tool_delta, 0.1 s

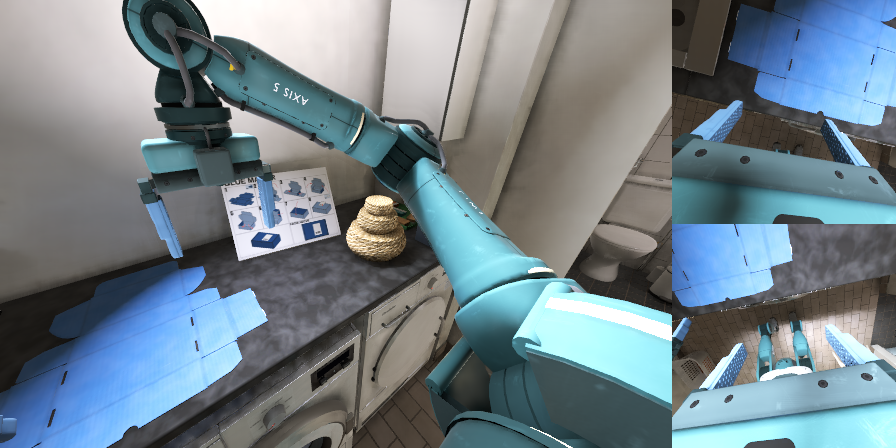R -150 154 267, 0 100 0, 79 0 61, 110. L -436 336 79, -26 90 34, 79 -1 62, 110. Base. Head -38 28. Camera 506, 0 47 88, 100 0 0

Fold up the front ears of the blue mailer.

R499500500 L500500499500500500500 B515522489
